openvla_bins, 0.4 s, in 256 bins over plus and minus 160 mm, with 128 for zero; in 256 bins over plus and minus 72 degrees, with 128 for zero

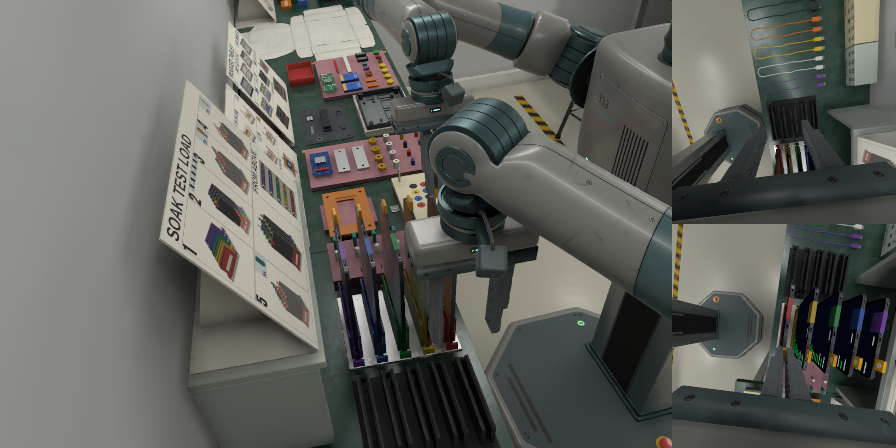R 175 -67 960, 13 84 53, -98 17 -3, 5. L 156 123 657, 11 75 65, -98 17 -4, 60. Camera 893, -11 -75 -65

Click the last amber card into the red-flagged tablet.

130 140 139 128 128 128 0 128 128 128 128 128 128 120
